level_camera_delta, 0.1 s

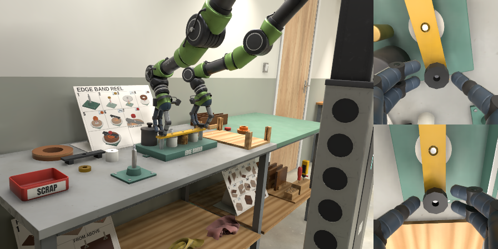R 84 270 1411, 0 100 2, -79 -1 62, 39, tips 0 -29 145, 12 27 146, -12 27 147. L -88 270 1216, 0 100 2, 49 1 -87, 39, tips 0 29 145, 12 -27 147, -12 -27 147. Base. Camera 380, 1 19 98, 100 -5 0

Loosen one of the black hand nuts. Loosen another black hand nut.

R500499499498582501500t500501500i500500500m500500500 L500499499498582501499t500500500i500501500m500500500
